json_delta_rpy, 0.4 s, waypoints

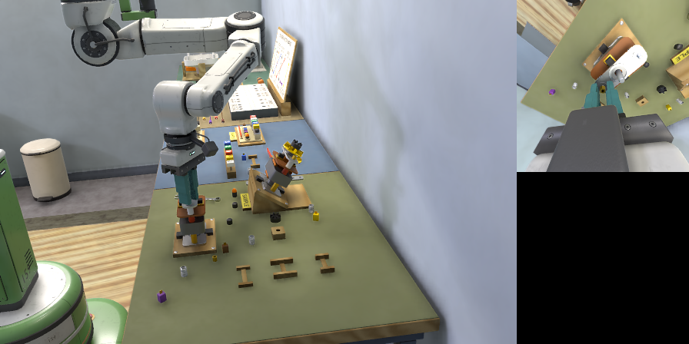R 527 -303 136, 0 0 -100, 57 82 0, 16. Base. Camera 606 -1280 608, 8 91 -40, 99 -11 -6

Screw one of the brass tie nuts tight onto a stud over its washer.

{"arm": {"position": {"x": -0.3, "y": 0.2, "z": 0.8}, "rotation": {"roll": -0.4, "pitch": 0.1, "yaw": 49.9}}, "base": {"forward": 0.0, "left": 0.2, "turn_left": 0.0}}
